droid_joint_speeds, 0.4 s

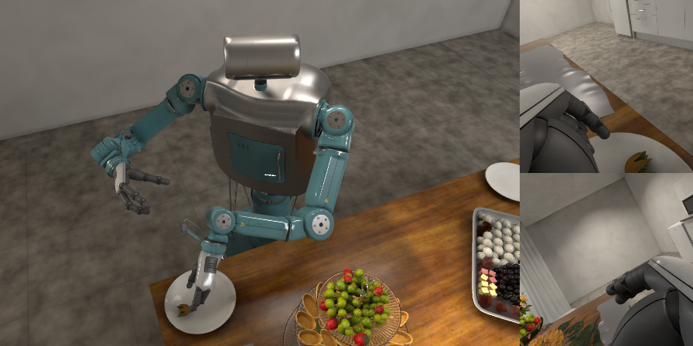R joints 48 42 -15 114 -85 46 -136, 537 -119 300, -10 97 -23, 96 15 22, 96, tips 15 -12 123, 21 106 124, 4 106 125. L joints 64 8 -53 90 4 -87 95, 654 20 71, 31 -35 -88, -82 -57 -6, 39, tips 15 -10 124, 15 -83 125, 6 -43 74. Torso joints 187. Camera 1093 399 1077, -66 -27 -70, -38 92 0

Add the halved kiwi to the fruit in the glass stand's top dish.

[0.00, 0.00, 0.00, 0.00, 0.00, 0.00, 0.00, 0.00, 0.000, 0.000, 0.000, 0.000, 0.000, 0.000, 0.000, 0.000, 0.000, -0.04, -0.11, -0.04, -0.31, -0.11, 0.24, 0.08, 0.70, 0.000, -0.006, 0.000, 0.000, 0.007, 0.000, 0.000, 0.000, 0.000, 0.000]
